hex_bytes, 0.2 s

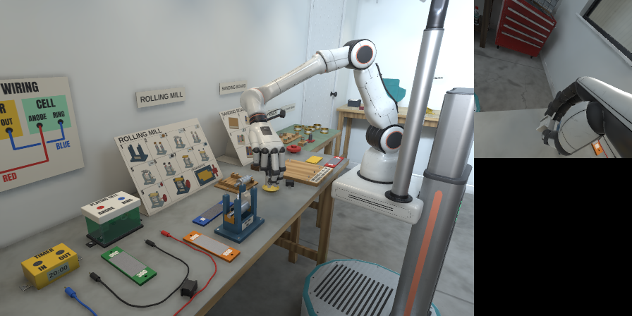R 123 399 926, 1 100 -4, 28 -4 -96, 22, tips 21 45 176, 34 88 178, 9 88 178, -14 60 79, -31 59 72. Base. Camera 527, 0 33 94, 100 0 0

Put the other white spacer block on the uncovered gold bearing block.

6DD8CD6B57FD7E29C4F15800800800800800800800800800800800800800800800800800800
